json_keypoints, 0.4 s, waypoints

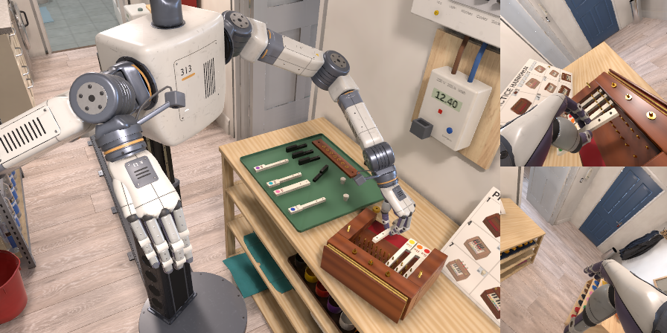R 390 -410 577, 0 0 -100, 94 -34 0, 96, tips 15 -12 123, 21 106 124, 4 106 125, -13 107 122, -28 104 102. L 626 234 159, 1 -5 -100, -95 32 -3, 8, tips 15 -33 124, 23 -55 125, 7 -56 125, -10 -43 56, -22 -42 51. Base. Camera 741 -711 1056, -43 66 -61, 84 55 0
{"right": {"points": [389.9, -409.6, 697.4, 335.3, -389.9, 577.4, 444.4, -429.4, 577.3], "thumb": [15.0, -12.0, 123.1], "index": [21.1, 105.7, 124.2], "middle": [4.0, 106.3, 125.3], "ring": [-12.5, 106.7, 121.6], "little": [-28.1, 104.4, 102.2]}, "left": {"points": [624.3, 239.7, 279.1, 612.9, 238.5, 158.9, 639.0, 229.8, 159.6], "thumb": [14.6, -33.1, 124.1], "index": [23.4, -55.4, 125.3], "middle": [7.2, -55.9, 125.0], "ring": [-10.1, -43.0, 55.9], "little": [-22.0, -41.9, 50.8]}, "base": [0.0, 0.0, 0.000]}

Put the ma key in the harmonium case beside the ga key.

{"right": {"points": [390.5, -410.3, 697.1, 335.9, -390.5, 577.2, 444.9, -430.0, 577.1]}, "left": {"points": [653.2, 223.9, 252.1, 647.1, 221.0, 131.9, 666.8, 218.1, 132.6], "thumb": [16.6, -49.7, 118.5], "index": [21.8, -47.3, 122.3], "middle": [5.8, -48.5, 121.2], "ring": [-10.2, -43.3, 55.8], "little": [-21.7, -41.9, 50.7]}}
